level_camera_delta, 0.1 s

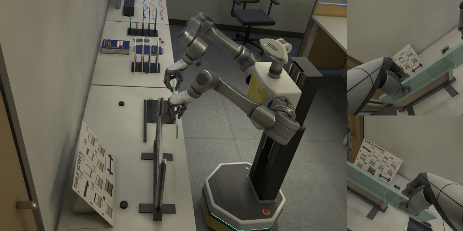R 84 915 1403, 6 99 -10, -100 5 -5, 3, tips 17 40 134, 25 60 135, 7 60 135, -11 46 60. L 95 915 1178, 4 100 2, 100 -4 5, 3, tips 17 -41 134, 25 -60 135, 8 -60 135, -11 -46 60. Base. Camera 1317, 6 61 79, 100 -9 0

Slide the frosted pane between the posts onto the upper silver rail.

R487478450499500501497t497517494i498491497m500492497r500499501 L486478450499500500497t501482493i498510496m499510495r500500500 B500500500
